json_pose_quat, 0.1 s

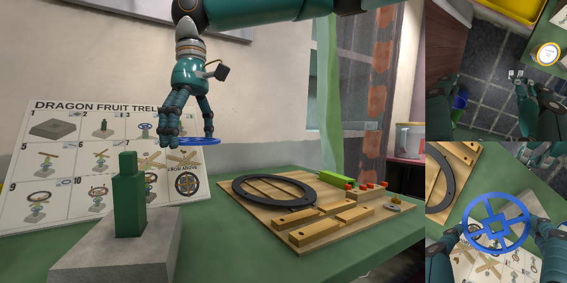R 455 -237 205, 1 0 -100, -32 95 0, 111, tips 0 -65 146, 12 63 147, -12 63 147. L 443 417 428, 0 0 -100, 0 -100 0, 126, tips 0 75 145, 12 -74 147, -12 -74 147. Base. Head -40 6. Camera 178 -59 229, 76 -64 -10, -64 -76 0
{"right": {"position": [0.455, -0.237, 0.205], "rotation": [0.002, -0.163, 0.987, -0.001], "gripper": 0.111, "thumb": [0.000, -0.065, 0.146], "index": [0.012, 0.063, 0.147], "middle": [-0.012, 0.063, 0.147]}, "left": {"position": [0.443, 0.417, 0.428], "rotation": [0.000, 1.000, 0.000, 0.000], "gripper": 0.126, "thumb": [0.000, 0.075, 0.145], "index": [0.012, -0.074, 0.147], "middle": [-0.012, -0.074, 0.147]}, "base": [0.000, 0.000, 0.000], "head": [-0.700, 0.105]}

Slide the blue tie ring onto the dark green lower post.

{"right": {"position": [0.458, -0.188, 0.221], "rotation": [0.002, -0.223, 0.975, -0.001], "gripper": 0.096, "thumb": [0.000, -0.053, 0.148], "index": [0.012, 0.054, 0.149], "middle": [-0.012, 0.054, 0.149]}}
